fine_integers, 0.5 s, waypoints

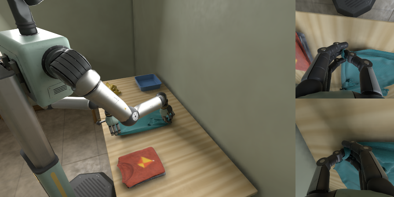R 657 -335 38, 30 -18 -94, -80 48 -35, 0, tips 0 -5 143, 23 1 144, 0 12 148, -23 3 144. L 293 -144 68, 2 -16 -99, 50 86 -13, 0, tips 0 5 143, 23 -1 144, 0 -13 148, -23 -1 144. Base. Camera -195 -813 897, 64 52 -57, 63 -78 0
65703,-33513,3753,-14433,25472,-4552,8,0,-533,14273,2303,139,14424,0,1245,14833,-2303,282,14405,29251,-14359,6793,7870,29690,-2295,0,0,489,14321,2303,-60,14351,0,-1259,14826,-2303,-71,14420,0,0,0

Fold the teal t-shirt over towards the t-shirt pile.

65591,-33770,3613,-14484,25544,-4469,0,0,154,13963,2303,128,14420,0,99,14356,-2303,179,14358,29023,-14714,6520,8012,29724,-2341,19,0,-328,13933,2303,-46,14353,0,-88,14365,-2303,-2,14410,24,12,4
